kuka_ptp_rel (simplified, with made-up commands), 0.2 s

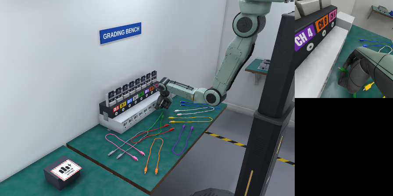R joints -1 9 82 -22 -79 98, 606 -48 29, 26 27 -93, 3 -96 -27, 1, tips 24 40 128, 25 66 131, 8 54 76, -14 52 67. Torso joints 779. Base. Camera -300 1133 860, 58 -68 -45, -75 -66 2

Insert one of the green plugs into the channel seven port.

PTP_REL {A1 0.81, A2 -0.31, A3 -0.70, A4 1.18, A5 4.05, A6 -3.71}
GRIP(0.2)
SET_thumb({thumb_x 0.7, thumb_y 3.1, thumb_z -1.5})
SET_index({index_x 0.6, index_y -3.0, index_z -1.9})
